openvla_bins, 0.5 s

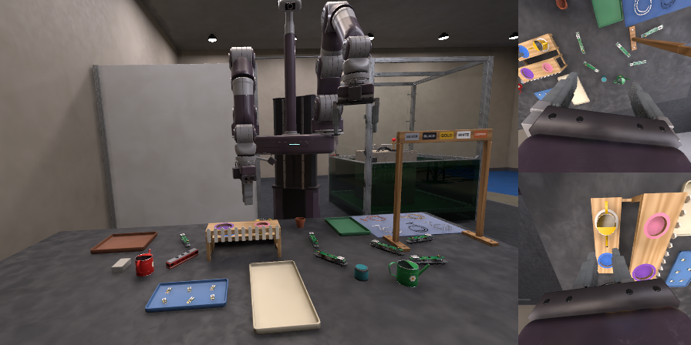R -39 94 841, 4 99 15, 22 14 -97, 28. L 281 -127 720, 3 99 13, 92 2 -38, 94. Base. Camera 352, -3 -99 -13

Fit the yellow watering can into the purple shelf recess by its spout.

126 162 131 130 152 133 76 128 128 128 128 128 128 255 128 128 128
